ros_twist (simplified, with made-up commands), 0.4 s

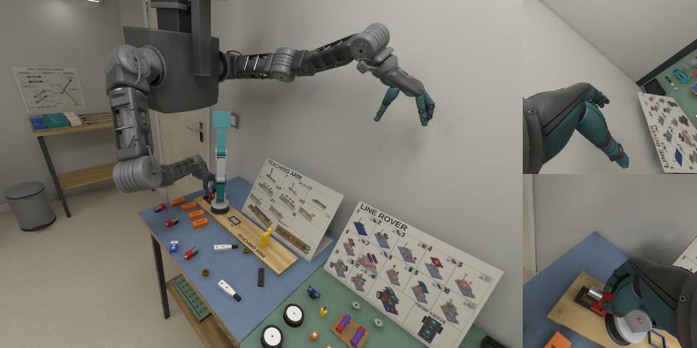R 102 55 923, -1 -1 -100, 27 96 -1, 15, tips 15 32 124, 23 62 125, 6 62 125, -10 43 55. L 790 54 1452, 14 25 -96, -99 2 -14, 96, tips 15 12 123, 21 -106 124, 4 -106 125, -13 -107 122. Base. Camera 771 -719 1591, -40 78 -47, 86 50 10

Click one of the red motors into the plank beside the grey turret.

right_twist: {linear: {x: -0.001, y: 0.004, z: -0.033}, angular: {x: 0.08, y: 0.05, z: 0.02}}
right_gripper: {position: 0.000}
right_thumb: {thumb_x: 0.000, thumb_y: 0.000, thumb_z: 0.000}
right_index: {index_x: 0.000, index_y: 0.000, index_z: 0.000}
right_middle: {middle_x: 0.000, middle_y: 0.000, middle_z: 0.000}
right_ring: {ring_x: 0.000, ring_y: 0.000, ring_z: 0.000}
left_twist: {linear: {x: 0.000, y: 0.000, z: 0.000}, angular: {x: 0.00, y: 0.00, z: 0.00}}
left_gripper: {position: 0.096}
left_thumb: {thumb_x: 0.000, thumb_y: 0.000, thumb_z: 0.000}
left_index: {index_x: 0.000, index_y: 0.000, index_z: 0.000}
left_middle: {middle_x: 0.000, middle_y: 0.000, middle_z: 0.000}
left_ring: {ring_x: 0.000, ring_y: 0.000, ring_z: 0.000}
cmd_vel: {linear: {x: 0.000, y: 0.000}, angular: {z: 0.000}}
